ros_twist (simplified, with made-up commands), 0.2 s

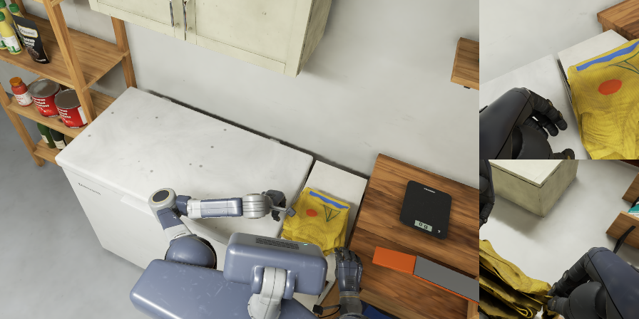R 432 -137 61, 83 37 -41, 37 17 91, 0, tips 15 41 125, 21 50 126, 4 51 127, -12 47 121, -28 49 109. L 463 93 87, 8 -26 -96, -99 -10 -5, 25, tips 15 -27 124, 21 -67 125, 4 -67 126, -13 -68 122, -28 -69 109. Base. Camera -236 -25 1211, 59 24 -77, 44 -90 5

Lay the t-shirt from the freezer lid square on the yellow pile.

right_twist: {linear: {x: -0.006, y: 0.024, z: 0.008}, angular: {x: 0.06, y: -0.07, z: 0.00}}
right_gripper: {position: 0.000}
right_thumb: {thumb_x: 0.000, thumb_y: 0.000, thumb_z: 0.000}
right_index: {index_x: 0.000, index_y: 0.000, index_z: 0.000}
right_middle: {middle_x: 0.000, middle_y: 0.000, middle_z: 0.000}
right_ring: {ring_x: 0.000, ring_y: 0.000, ring_z: 0.000}
right_little: {little_x: 0.000, little_y: 0.000, little_z: 0.000}
left_twist: {linear: {x: 0.000, y: 0.000, z: 0.000}, angular: {x: 0.00, y: 0.00, z: 0.00}}
left_gripper: {position: 0.025}
left_thumb: {thumb_x: 0.000, thumb_y: 0.000, thumb_z: 0.000}
left_index: {index_x: 0.000, index_y: 0.000, index_z: 0.000}
left_middle: {middle_x: 0.000, middle_y: 0.000, middle_z: 0.000}
left_ring: {ring_x: 0.000, ring_y: 0.000, ring_z: 0.000}
left_little: {little_x: 0.000, little_y: 0.000, little_z: 0.000}
cmd_vel: {linear: {x: 0.000, y: 0.000}, angular: {z: 0.00}}
